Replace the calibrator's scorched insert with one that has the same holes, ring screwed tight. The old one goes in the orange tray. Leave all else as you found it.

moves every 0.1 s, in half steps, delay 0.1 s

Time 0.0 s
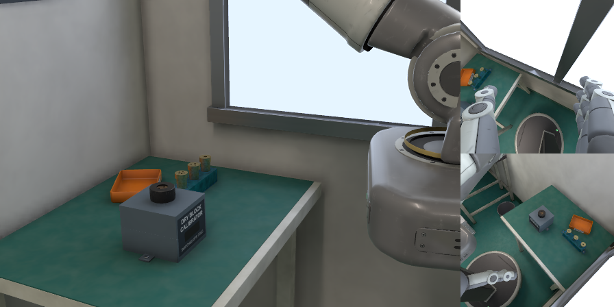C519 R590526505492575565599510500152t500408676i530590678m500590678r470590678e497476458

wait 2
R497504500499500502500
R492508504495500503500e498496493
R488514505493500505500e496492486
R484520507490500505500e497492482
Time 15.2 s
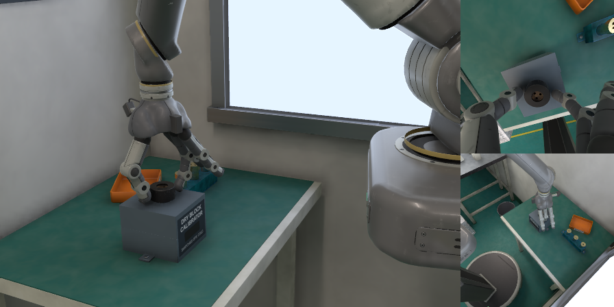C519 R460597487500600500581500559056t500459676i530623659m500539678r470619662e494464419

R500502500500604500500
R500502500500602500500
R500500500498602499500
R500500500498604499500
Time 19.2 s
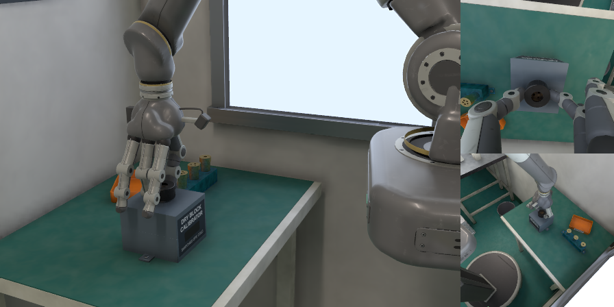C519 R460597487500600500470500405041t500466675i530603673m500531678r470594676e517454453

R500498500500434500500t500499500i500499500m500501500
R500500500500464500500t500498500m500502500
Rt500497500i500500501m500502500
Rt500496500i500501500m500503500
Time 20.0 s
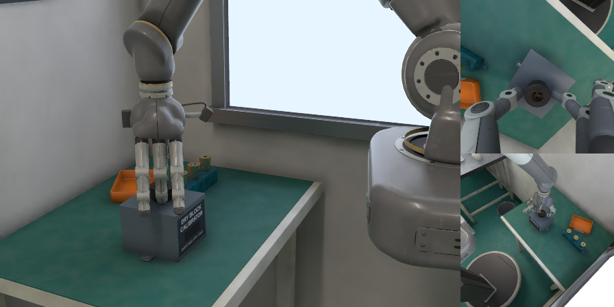C519 R460597487500600499511499401055t500460676i530613667m500539678r470608669e520455457

R500500500502516501500i500509492r500511492
R500498500502534501500i500507494r500508494
R501498498500556500500i500505496
R500500500498578499500i500505496r500504497
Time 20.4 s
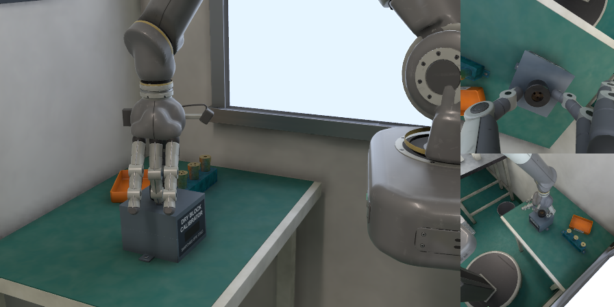C519 R460596487499600500491500400056t500460676i530621660m500539678r470622659e520454456

R500500500500594500500
R500500500500600500500
R500500500500602500500i500502498
R500500500500602500500i500502498
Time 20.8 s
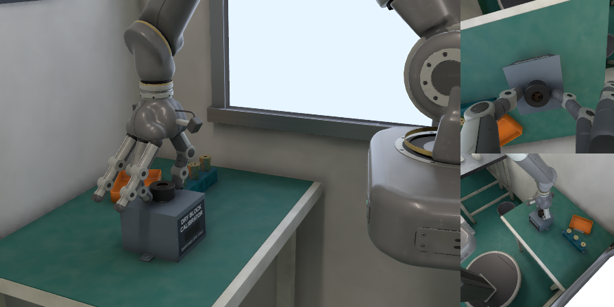C519 R460597487500600500427500431056t500460676i530623659m500539678r470625657e516454451

R500500500500602500500
R500500500500602500500
R498500499500602500500i500503497
R500500500500602500500e474506462
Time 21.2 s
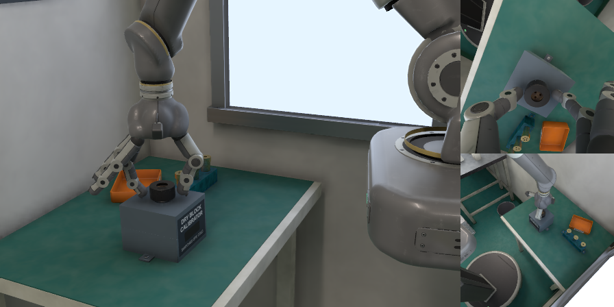C519 R460597487500600500400500504056t500460676i530622659m500539678r470625657e511454444

R500500500500604500500
R501500498500602500500
R500500500500602500500
R500500500500602500500
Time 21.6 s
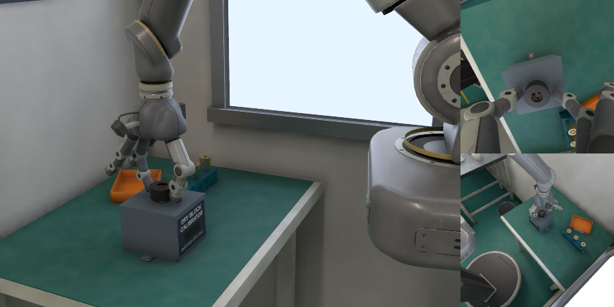C519 R460597487500600500433500575056t500460676i530622659m500539678r470625657e506456436

R500500500500602500500
R500500500500602500500
R500500500500602500500
R500500500500602500500
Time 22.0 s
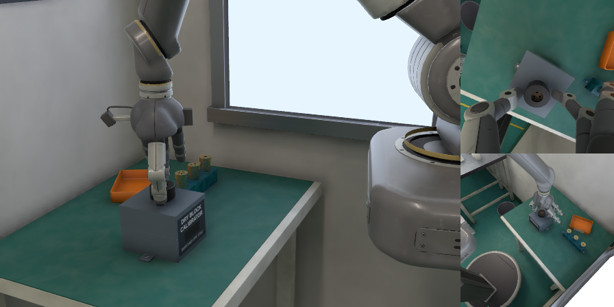C519 R460597487500600500507500600056t500460676i530622659m500539678r470625657e501459429

R498500499500602500500
R501500498500602500500
R500500500500602500500e469530456
R500500500500602500500
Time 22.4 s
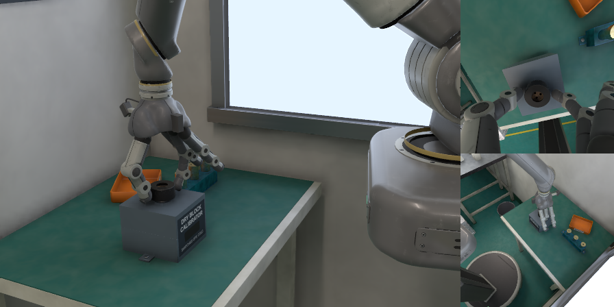C519 R460596487500600500576500564056t500460676i530622659m500539678r470625657e495463420

R500500500500602500500
R500500500500602500500
R500502500500602500500
R500502500500602500500
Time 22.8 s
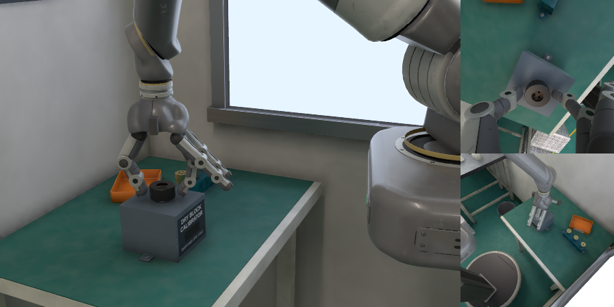C519 R460596487500600500600500490056t500460676i530622659m500539678r470625657e488471411

R500500500500602500500
R502500501500592500500
R502502501500576500500t500501500i500502498m500498499
R500502500500552500500t500509500m500490499
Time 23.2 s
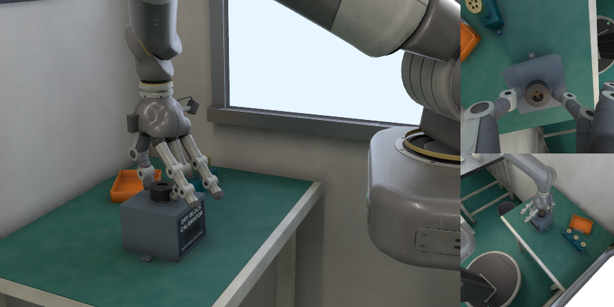C519 R460596487500600500567500426056t500460676i530622659m500539678r470625657e483480403

R500500500500528500500t500503500m500494499r500499501
R500498500500508500500t500513497i500499500m500481495r500496503
R500500500500494500500t500521493i500497503m500467488r500493506
R500500500500474500500t500527491i500494505m500459483r500493506
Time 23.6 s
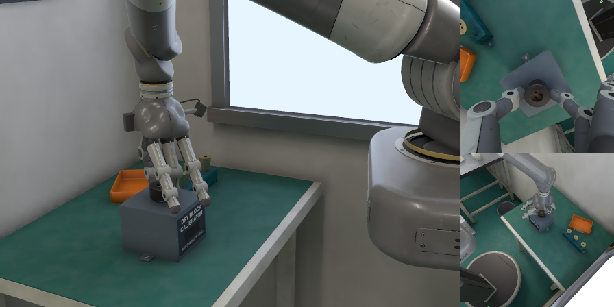C519 R460597487500600500552501415044t500465675i530619662m500532677r470622659e481484400

R500498500500450500500i500494505r500492506
R500498500500428500500t500528490i500493505m500459482r500492506
R500498500500408500500i500494504r500492506
R500498500500398500500i500495503r500492505
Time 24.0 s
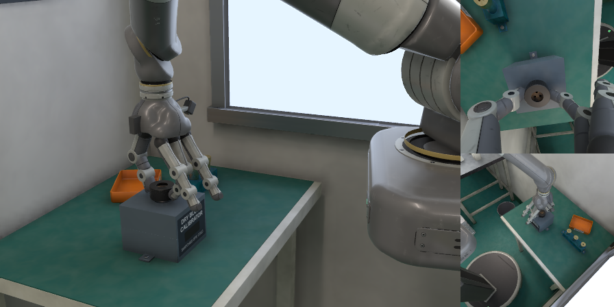C519 R460597487500600500584500445042t500466675i530611668m500531677r470613667e484479404

R500498500500396500500i500495503r500493505
R500498500500396500500i500494503r500495503
R500498500500396500500i500494503m500458482r500496502
R500498500500396500500i500494503r500499500
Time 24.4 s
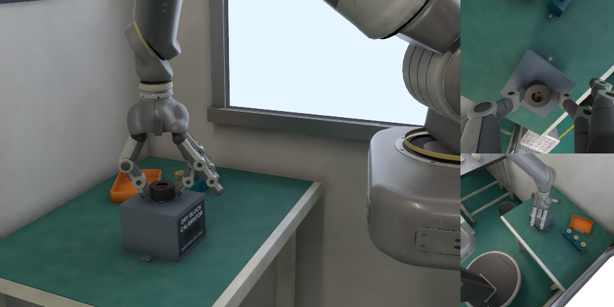C519 R460597487500600500597500522042t500467675i530604672m500531677r470605672e489469413

R500498500500396500500i500494503r500498501
R499498502500396500500i500494503r500496502
R499498502500396500500
R500498500500396500500
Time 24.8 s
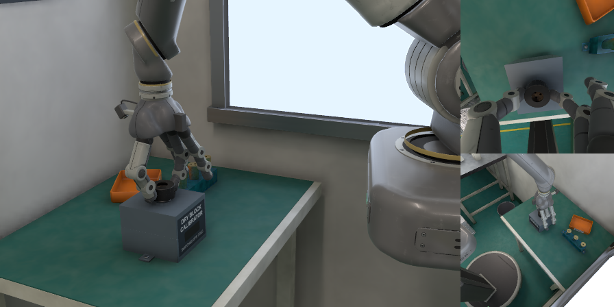C519 R460597487500600500551500586042t500467675i530597675m500531677r470601674e496462422

R500498500499396502500i500498501r500497501
R499498502499396502500
R499498502500398500500r500497501
R498498499500398500500r500497501
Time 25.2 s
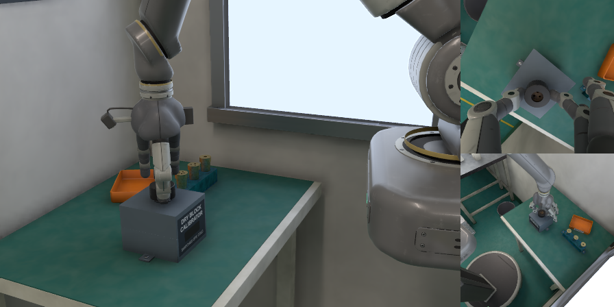C519 R460597487500600500473500596041t500466675i530595676m500531677r470597675e502458431

R498498499500396500500
R498498499500396500500e521492528
R498498499500396500500
R498498499500396500500
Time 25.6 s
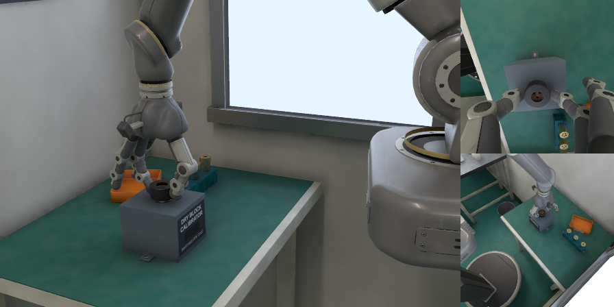C519 R460597487500600500412500547041t500466675i530595676m500531677r470595676e507455438

R500498500500396500500
R500498500500396500500
R498498499498396499500
R500498500498396499500
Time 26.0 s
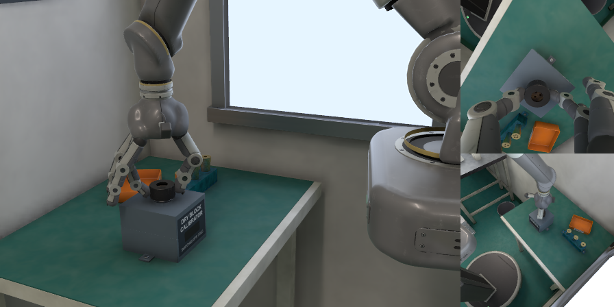C519 R460596487500600501405500468041t500466675i530595676m500531677r470595676e512454445

R500498500500398500500
R500498500500398500500
R500498500500396500500
R500496500500406500500
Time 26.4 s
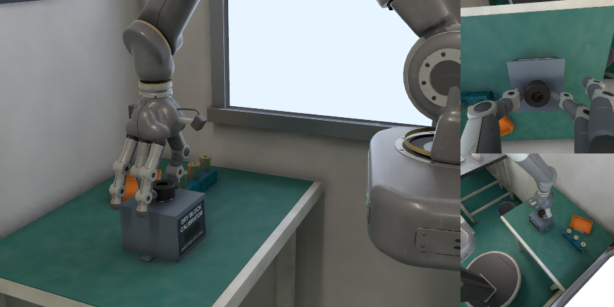C519 R460596487500600500457500410041t500466675i530595676m500531677r470595676e517454452

R500496500500424500500e512500513
R500494500500448500500
R500490500500470500500
R500488500500484500500
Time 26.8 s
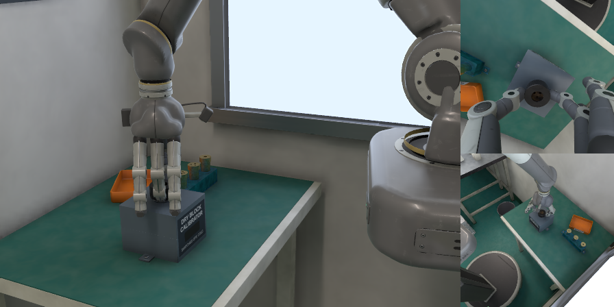C519 R460596487500600500507500400042t500466675i530595676m500531677r470595676e520454456

hold
hold
R500494500502504501500t500520494m500469489
R500500500500506500500t500506499m500491498
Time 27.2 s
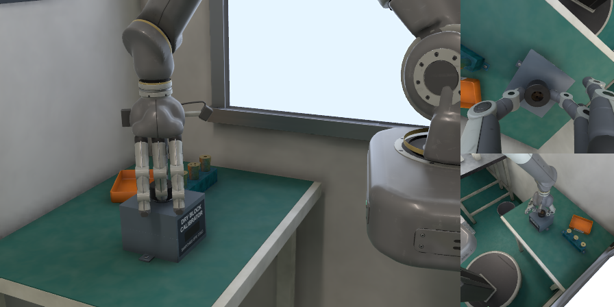C519 R460596487500600500511500401042t500467675i530595676m500532677r470595676e520455457

R500500500500508500500t500499500m500501500
R500500500500508500500t500498500m500502500
R501500498500508500500t500497500m500502500
R501500498500512500500t500496500m500503500
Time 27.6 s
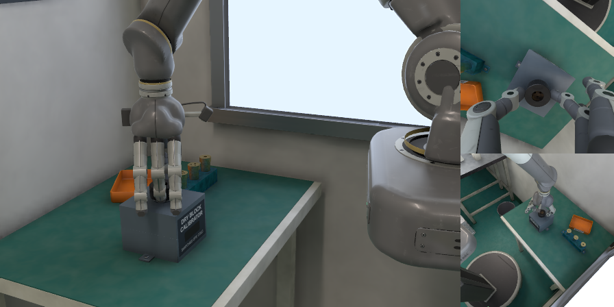C519 R460596487500600500506500400047t500464675i530595676m500535678r470595676e520455456

R501500498500532500500
R501502498500556500500i500510495r500510495
R501502498500580500500t500498500i500517491m500502500r500519489
R500500500500598500500i500521487r500520488
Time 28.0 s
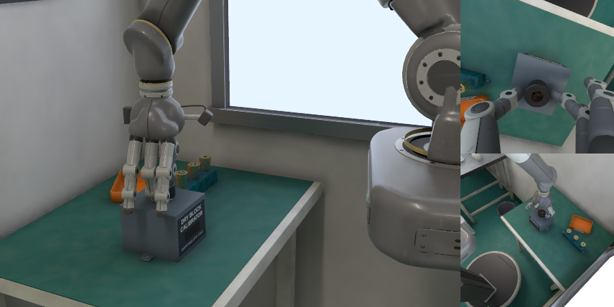C519 R460596487500600500473500404052t500461675i530601674m500537678r470600674e519454454

R500498500500606500500t500498501i500517487r500518488
R500498500500606500500i500512490r500511492
R500500500500606500500i500508493r500507494
R500500500500606500500
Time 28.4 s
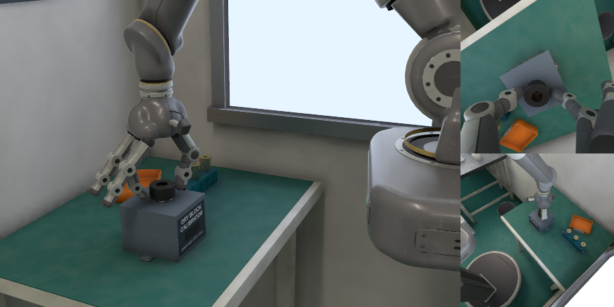C519 R460596487499600500412500453056t500459676i530621660m500538678r470621660e515454448

R500500500500606500500r500503498
R500500500500606500500i500501499
R501500498498606499500i500501499
R501500498498606499500e473508461
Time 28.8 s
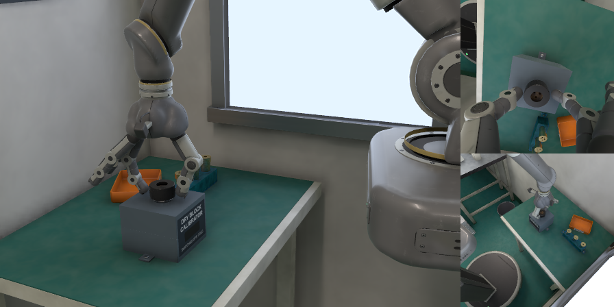C519 R460596487500600500406500534056t500459676i530624657m500538678r470625657e510455441

R500500500500606500500
R500500500500604500500
R502500501500604500500
R500500500500606500500
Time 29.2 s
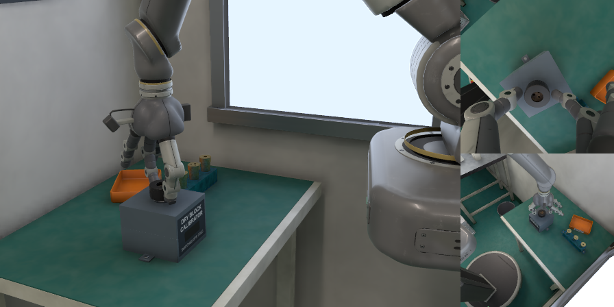C519 R460596487500600500461500592056t500459676i530624657m500538678r470625657e504457433

R498500499500606500500
R500500500501606498500
R500500500501606498500
R500500500500604500500
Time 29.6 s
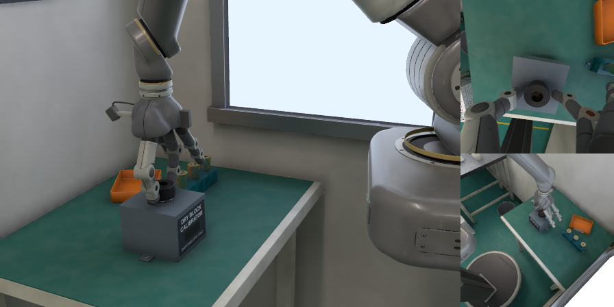C519 R460596487500600500541500591056t500459676i530624657m500538678r470625657e498460425

R500500500500604500500
R500502500500606500500
R500502500500606500500
R500500500500606500500e469540453
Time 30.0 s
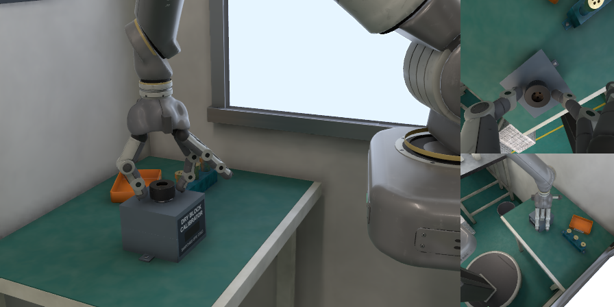C519 R460596487500600500595500531056t500459676i530624657m500538678r470625657e492466416

R500500500500606500500
R500500500501602498500
R500500500500586500500
R500500500500566500500t500505500m500496500
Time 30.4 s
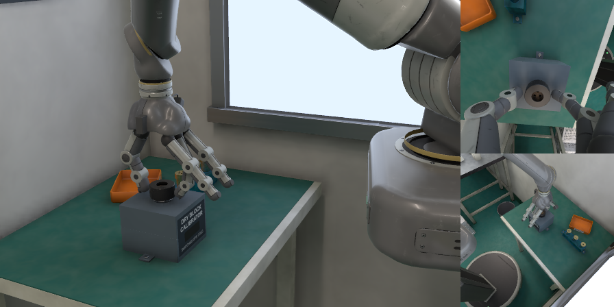C519 R460596487500600500589500454056t500459676i530624657m500538678r470625657e486475406

R502502501500542500500t500507500m500494500
R500502500500520500500t500508498i500498502m500489498r500498502
R503500500500502500500t500503500i500501500m500498500r500500499
R502498501500486500500t500502500m500497500
